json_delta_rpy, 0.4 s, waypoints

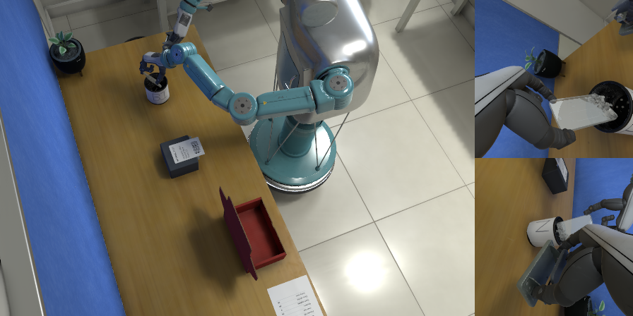R 531 -270 143, 46 -19 -87, 38 92 0, 39, tips 16 16 125, 14 94 123, 6 45 63. L 648 -89 182, 32 15 -94, -67 73 -11, 34, tips 16 -13 124, 16 -80 125, 6 -45 63. Base. Camera 670 928 1600, -16 -40 -90, -97 25 6

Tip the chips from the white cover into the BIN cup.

{"right": {"position": {"x": -0.2, "y": 0.0, "z": 0.5}, "grip": 0.30, "thumb": {"thumb_x": -2.0, "thumb_y": 17.8, "thumb_z": -2.9}, "index": {"index_x": 4.0, "index_y": -36.6, "index_z": -2.0}, "middle": {"middle_x": 0.0, "middle_y": 1.3, "middle_z": -2.8}}, "left": {"position": {"x": -22.5, "y": -19.3, "z": 3.6}, "rotation": {"roll": 12.6, "pitch": -15.0, "yaw": -18.5}, "grip": 0.19, "thumb": {"thumb_x": 2.0, "thumb_y": -26.9, "thumb_z": -5.7}, "index": {"index_x": 2.3, "index_y": 27.1, "index_z": -5.8}, "middle": {"middle_x": 0.0, "middle_y": 0.0, "middle_z": -0.1}}, "base": {"forward": 0.0, "left": 0.2, "turn_left": 0.0}}
